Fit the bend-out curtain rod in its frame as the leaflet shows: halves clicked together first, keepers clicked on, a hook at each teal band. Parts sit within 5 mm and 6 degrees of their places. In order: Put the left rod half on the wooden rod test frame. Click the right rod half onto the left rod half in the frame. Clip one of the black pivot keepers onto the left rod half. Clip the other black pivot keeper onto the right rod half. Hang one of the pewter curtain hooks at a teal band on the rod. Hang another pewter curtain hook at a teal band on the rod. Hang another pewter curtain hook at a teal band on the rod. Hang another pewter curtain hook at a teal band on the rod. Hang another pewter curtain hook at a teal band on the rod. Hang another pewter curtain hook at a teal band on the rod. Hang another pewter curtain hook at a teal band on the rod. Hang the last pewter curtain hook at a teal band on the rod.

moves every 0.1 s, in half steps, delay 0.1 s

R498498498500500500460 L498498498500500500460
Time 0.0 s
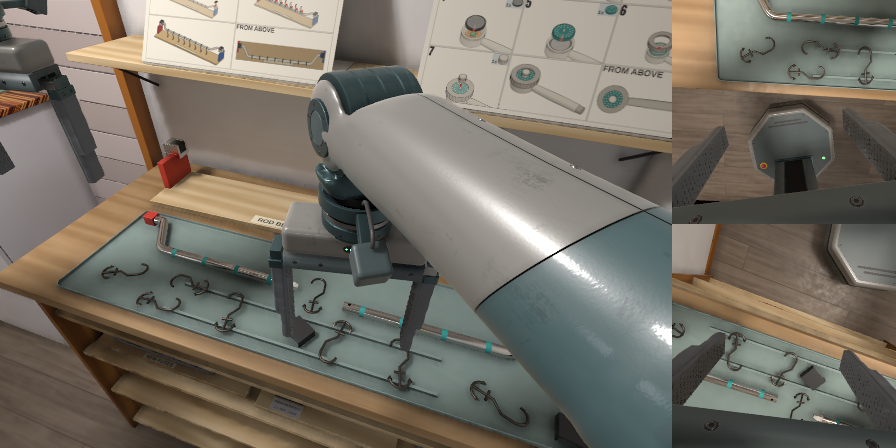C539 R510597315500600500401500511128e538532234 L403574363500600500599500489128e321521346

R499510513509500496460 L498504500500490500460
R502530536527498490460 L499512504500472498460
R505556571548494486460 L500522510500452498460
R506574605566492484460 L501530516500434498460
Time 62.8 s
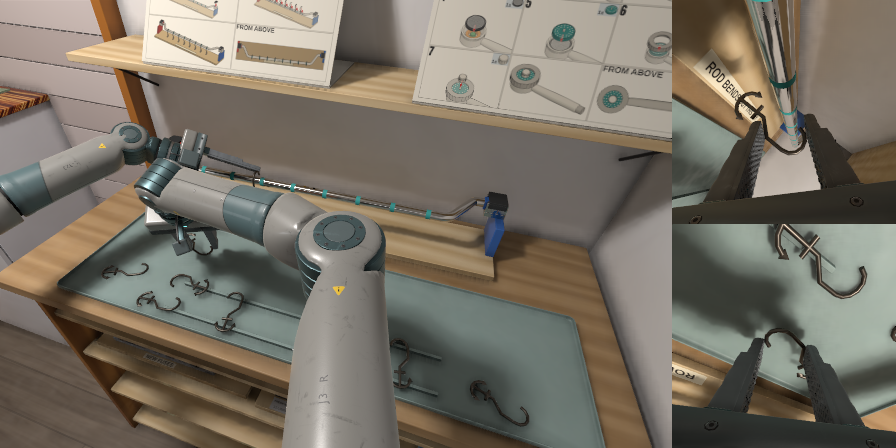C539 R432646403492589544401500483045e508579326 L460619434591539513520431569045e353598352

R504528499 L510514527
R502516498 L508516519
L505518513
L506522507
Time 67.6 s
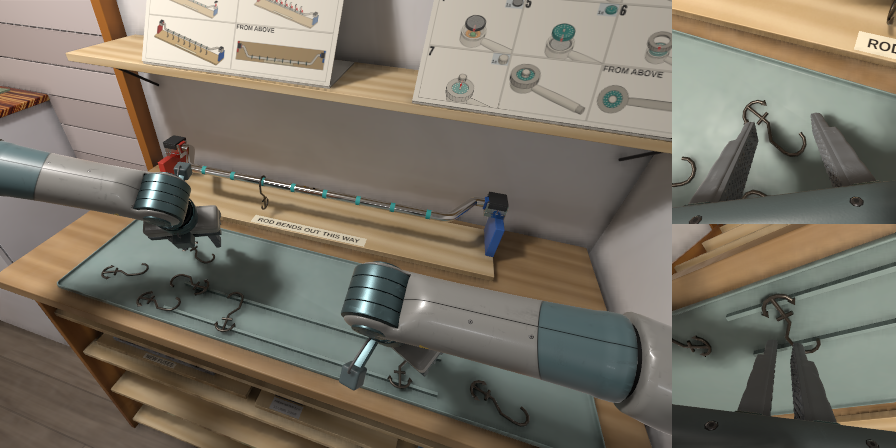C539 R541643338533589531432500573016e593573278 L432644404490584554599500517060e357566353

R498514498 L500516498
R496528501 L500534498
R496534501 L500542498
R498526500 L500534500
R500516498 L500518498
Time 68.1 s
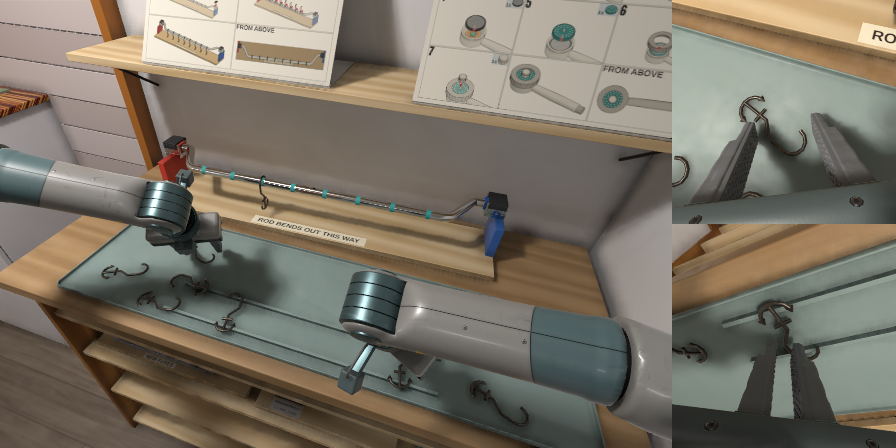C539 R540647338533589531432500573016e593575279 L432649404490584554599500517060e358569354

R499506496500500500484 L500506498500500500460
L499502496500500500460
L498502498500500500460
L498502498500500500490
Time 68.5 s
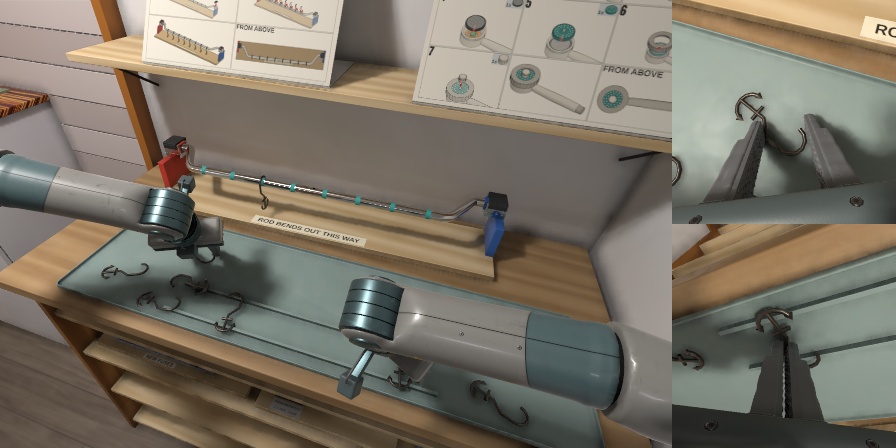C539 R541649338533589531432500573003e593576279 L432651404490584554598500517045e358570354

R498494500 L500498498498500500490
R499474504498504502500 L500476498498500500490
R499452513499512504500 L504452501497500495500
R498444531498536511500 L532426514493498475500
R495450546497558517500 L561420526484494452500
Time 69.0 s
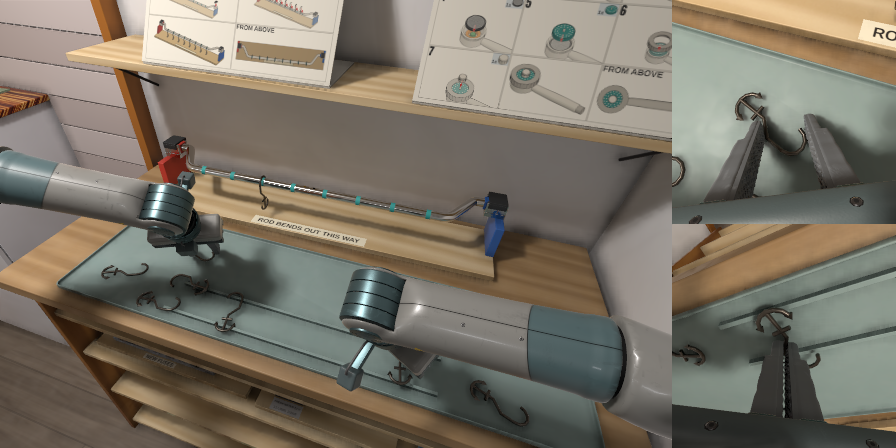C539 R540646339533590530434500575003e592574279 L432647404491584553599500517045e357569354

R493462555496574521500 L586422537476490436500
R493470553498580521500e458488552 L595432541472488426500e483518495
R493478544500584518500 L594442537469486423500
R493482536499584516500 L591448532467486421500
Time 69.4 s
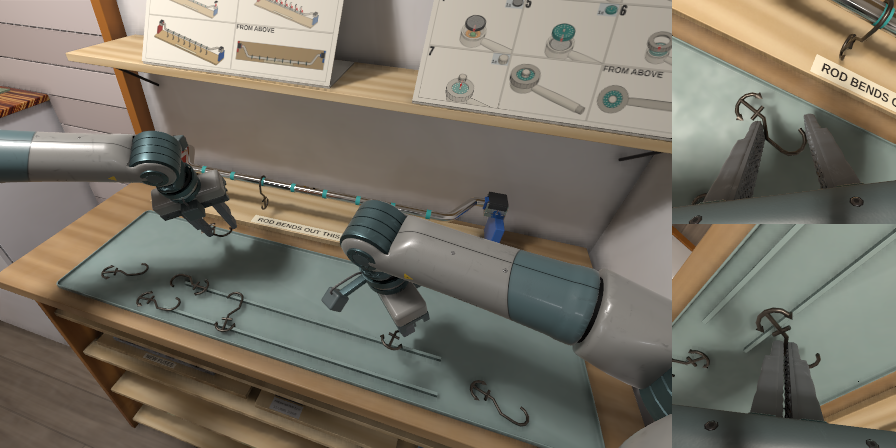C539 R540639348531594514470496595003e586571287 L446634410518589542592470525045e353568352

R494488528499584515500 L585456527465486422500
R493492524499584515500e470492531 L582462528463486424500
R494496520499586513500e471480527 L577464527462486424500
R492498518500586510500e472482524 L575462527462488424500
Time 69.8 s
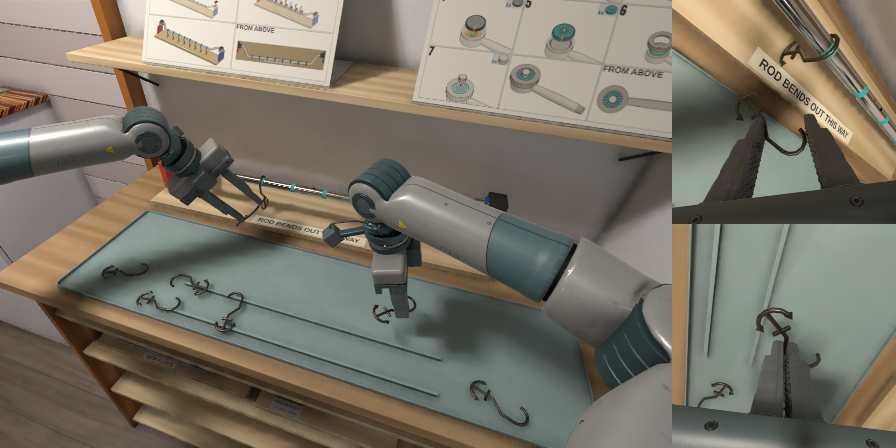C539 R539636354525597497523497597003e580571293 L461626416556579526567439542045e351577353

R493500516498584509500 L571458528462490426500
R491502514497584507500 L566458531463490430500
R493504514495584507500 L553472536470494447500
R490506512495586505500 L538492537482496465500
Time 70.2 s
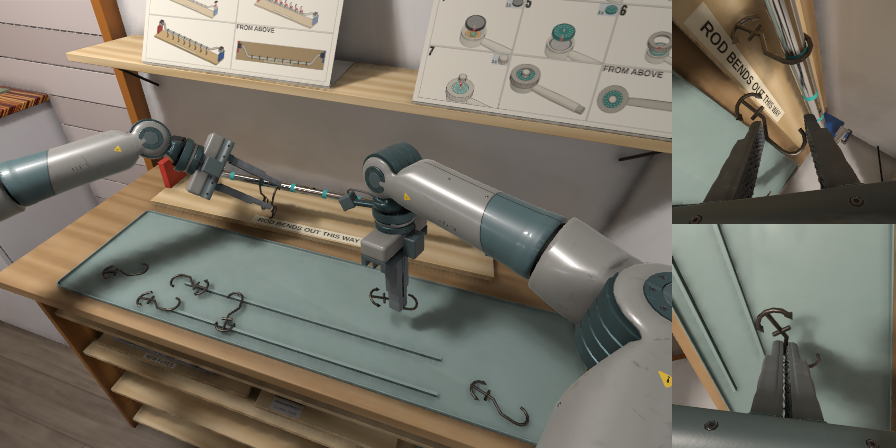C539 R537636358514598485570501572003e576569297 L474619421584552515533429563045e355593354

R490508510493586504500 L522502526492498483500
R490506510491586504500
R488506513488584502500
R487506515488584502500
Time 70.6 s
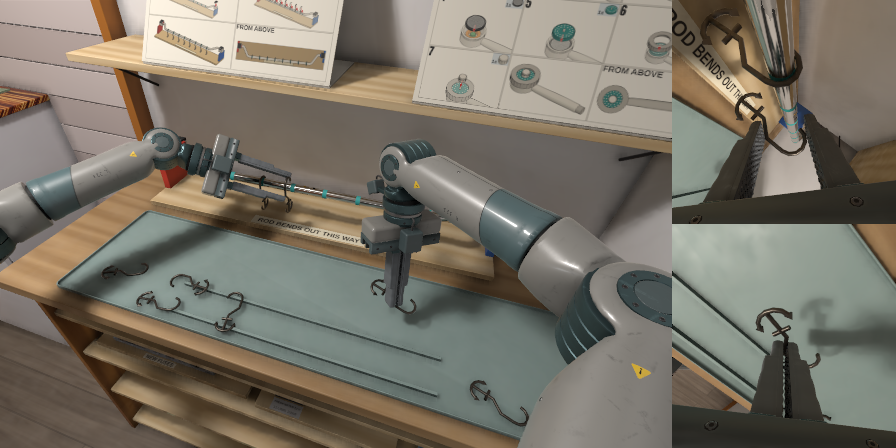C539 R535638360500597476596506526003e574572300 L479619427591539513520430569045e361601354

R485508517486584501500
R488508519486586503500
R486508521484586503500
R485506524482584504500
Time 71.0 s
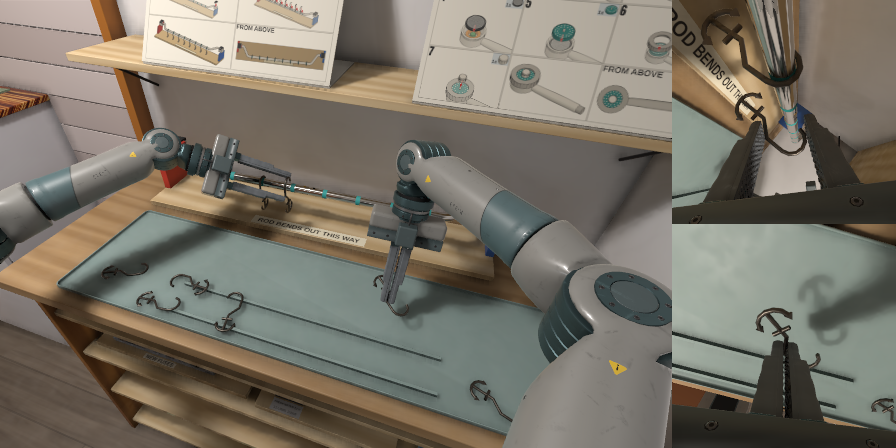C539 R533639364485595472596507472003e572575302 L479619427591539513520430569045e361601354

R483504528480582504500
R484506530480576504500
R487518525484560503500
R491528516490540502500
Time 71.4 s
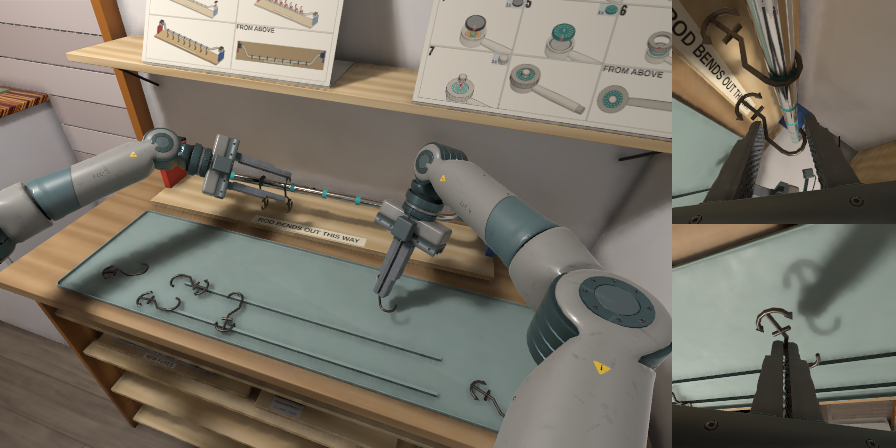C539 R531641368470591473573504432003e570578303 L479619427591539513520430569045e361601354

R495524507
R498510500498508500500
hold
hold
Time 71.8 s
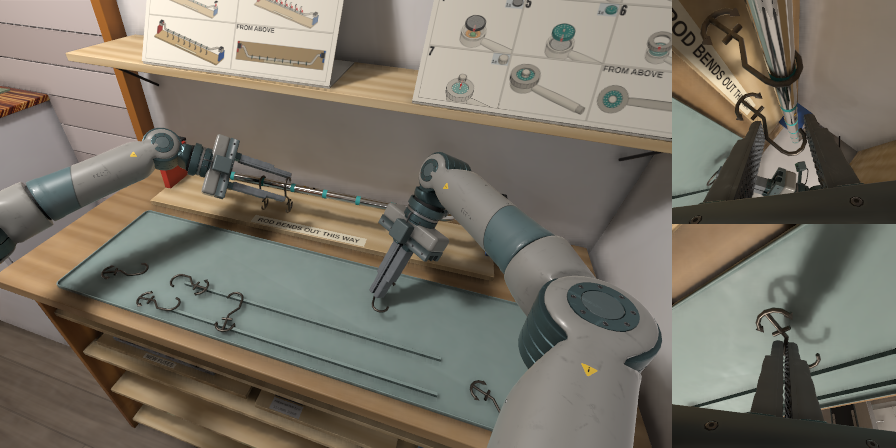C539 R529645371462589475555500417003e569581304 L479619427591539513520430569045e361601354

hold
R500514498 L504502511
R500528498 L507508523498500500500
R500532498 L510514529498498502500
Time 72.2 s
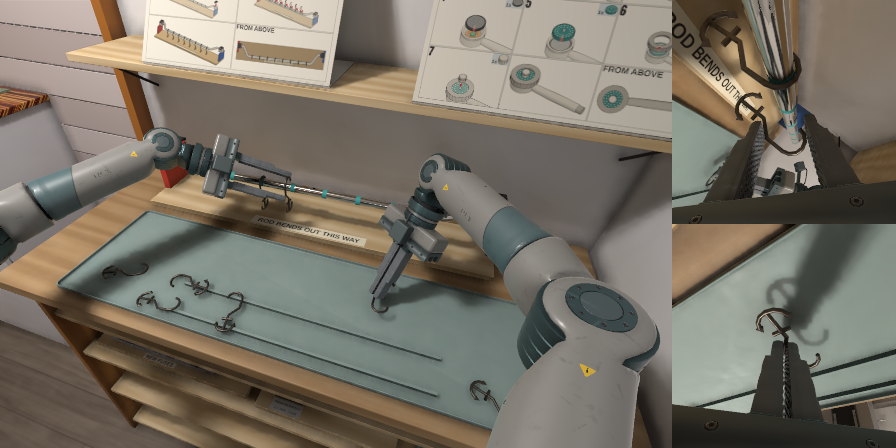C539 R529646371462589475555500417003e569581304 L479619428591539513520430569045e362601355

R502526498 L508516527
L507518521
R499504496 L503520516
L504524509
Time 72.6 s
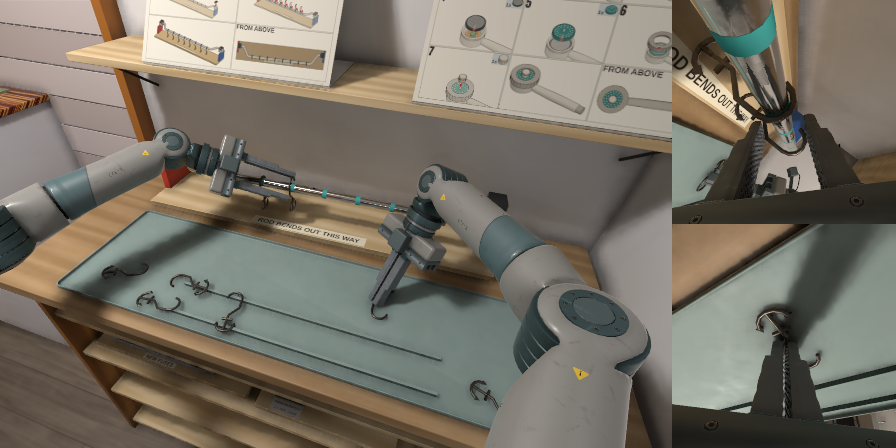C539 R529651371462589475555500417003e569584304 L481623433591540513521431570045e368602356

R500500498500500500513 L504522507
L501516504
R500498498
hold
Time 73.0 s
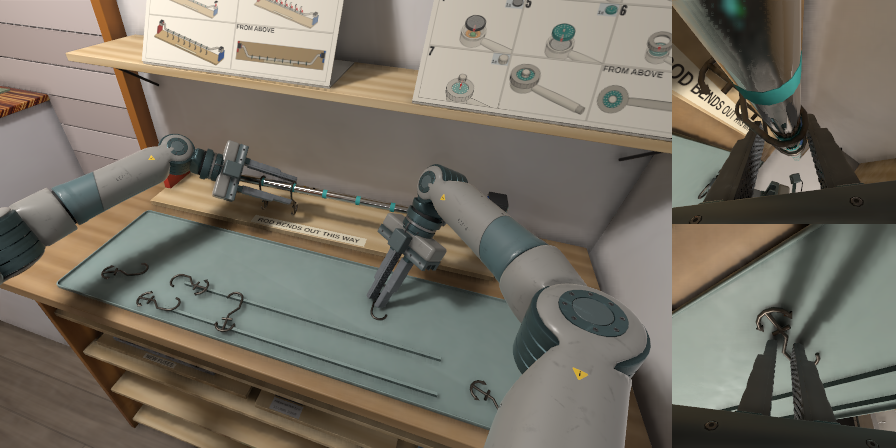C539 R529651371462589475555500417016e569584304 L481626435591540513521431570045e371604356

hold
hold
L499498496500500500515
hold
hold
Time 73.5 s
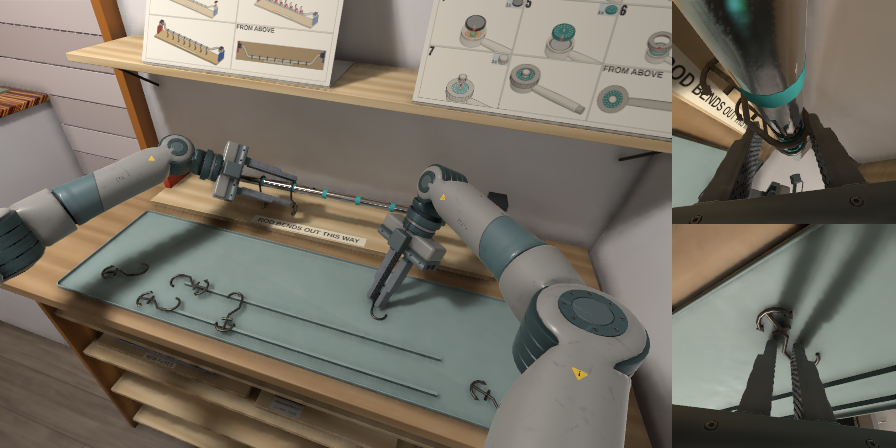C539 R529651371462589475555500417016e569584304 L481627435591540513520431570060e371604356

hold
R491484498502498502500 L491490494
R481460496507494503500e498474500 L470478486
R448442495517482503500e502462498 L445462471497500507500
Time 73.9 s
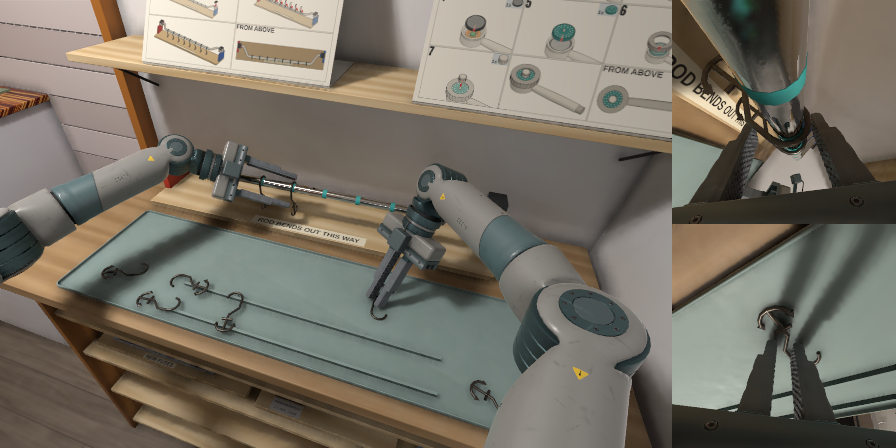C539 R528650372462589475556500417016e569584304 L481626434591540513521431570060e370604356

R403440494531464504500e501466496 L420450451490498521500
R363452492544450505500 L398452434483494536490
R345460492552442503500 L380468423476486552500e410382480
R339470491553440501500 L366498418470480563500
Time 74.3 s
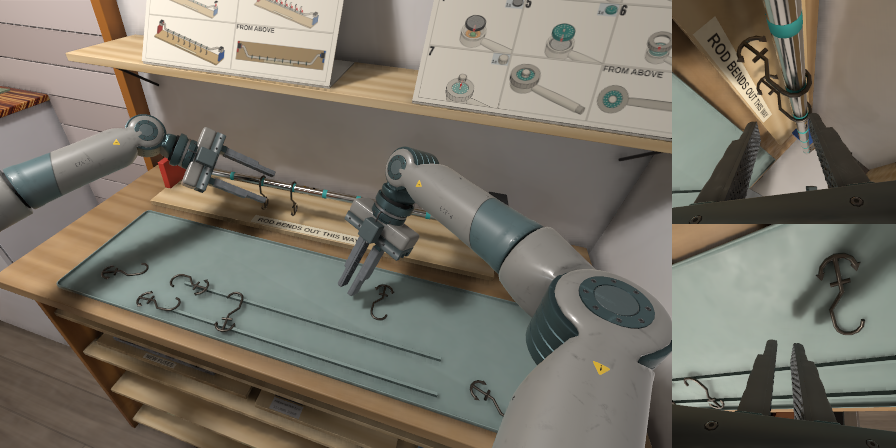C539 R511640371465592485573517434016e570578303 L466619426583554513528439575050e356595354

R339476491553438499500 L356524420468472570500
R338486489553436497500 L353550425468468572500
R337492492552436493500 L353566431473462573500
R336498490551438489500 L355574433475460573500
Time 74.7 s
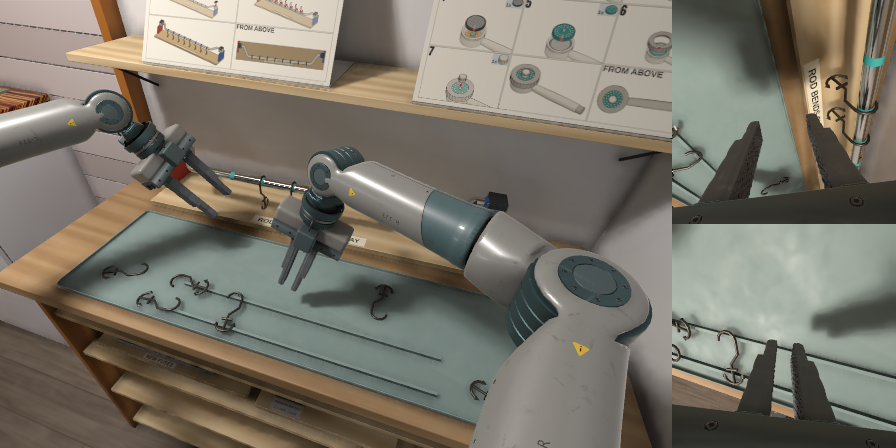C539 R481637369469595503592531475016e565574307 L441624412552584511533468589050e342576349

R337504492549440488500 L357576432479458574500
R339510491546440486500 L358574430481456574500e510466500
R339514491544442485500 L362566427483456573500e517474505
R341518491543446483500 L377552432487462566500e522480508
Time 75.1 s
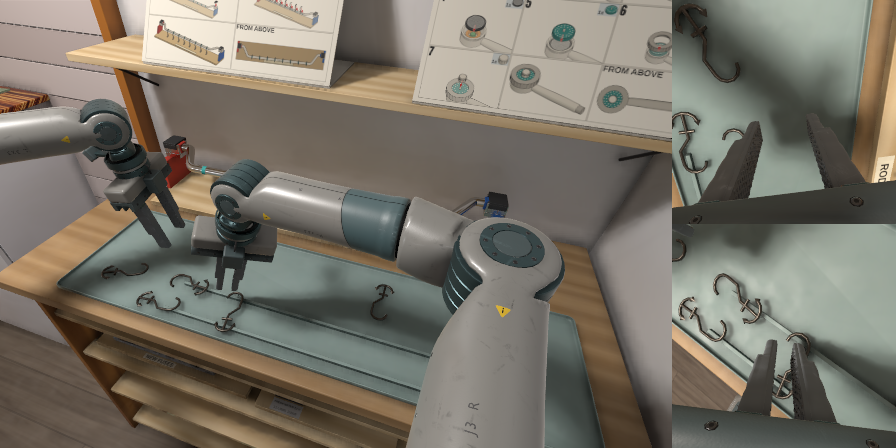C539 R452638368473594520595523520016e549572316 L415638400509599507516491598050e339568346

R343522492539450483500 L402536443491470555500
R359522493534456485500e376500532 L436520460494480538500
R387518495526466488500e396500522 L469508478
R425512495519478492500
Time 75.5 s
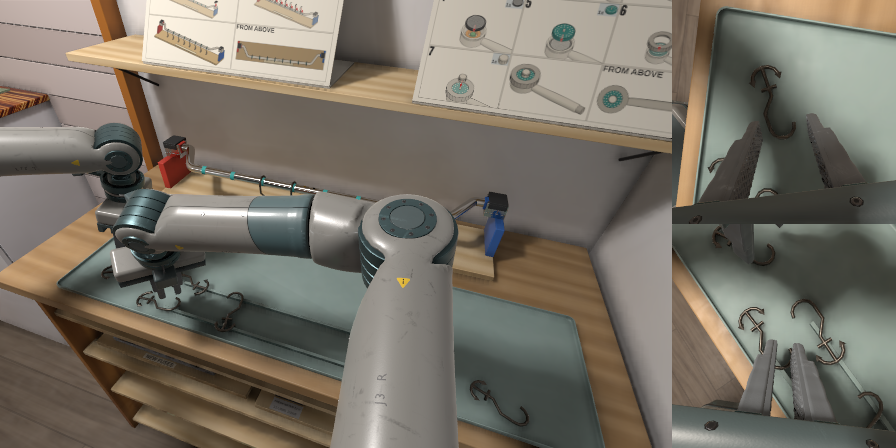C539 R424642367474591533586505552016e526570323 L398644391478598501500499600050e341565347

R464504495
hold
hold
R502498500
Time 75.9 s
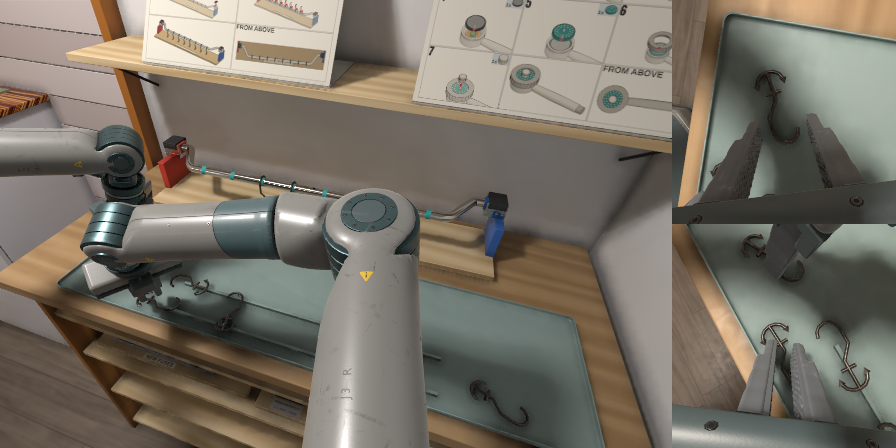C539 R417644367474589537582499558016e517570325 L398644390476597500499500600050e342565347

hold
hold
hold
R503498497 L503498497
hold
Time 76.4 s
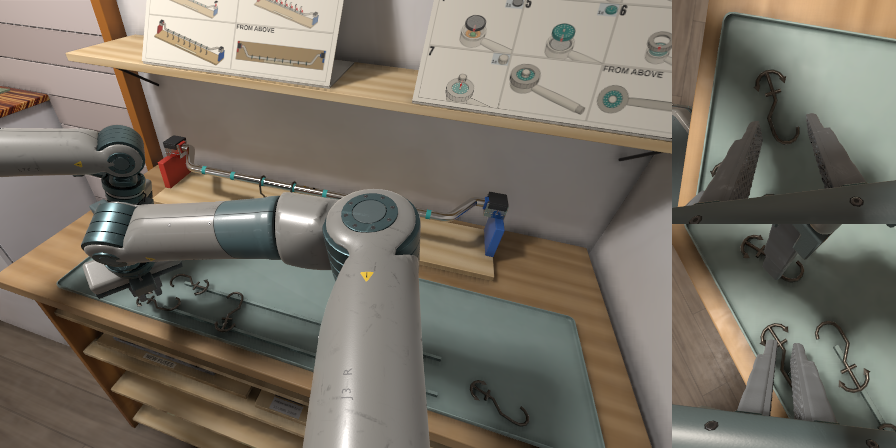C539 R417644367474589537582500557016e517570325 L398645390476597500499500600050e342565347

hold
hold
R502514498 L500516498
R502528498 L499534496500500502500
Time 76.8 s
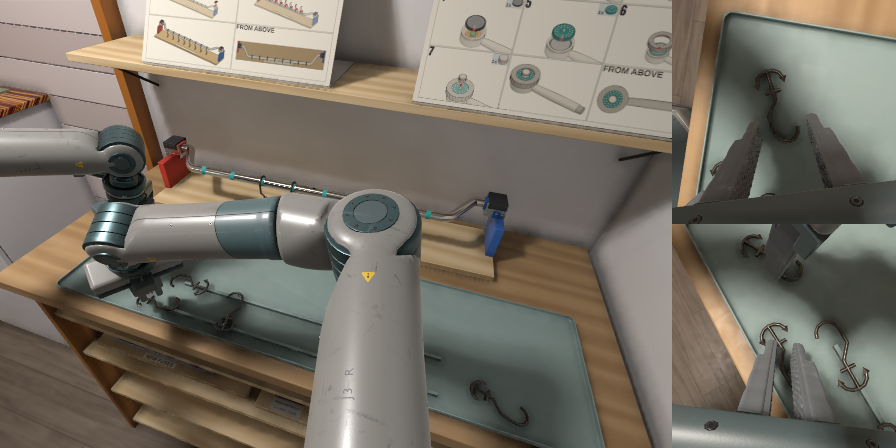C539 R417644367474589537582500557016e517570325 L398645390476597500499500600050e342565347

R502534500 L499540496
R502526500 L500532498
R502514498 L502516498
R501504496500500502484 L502506498500500500460
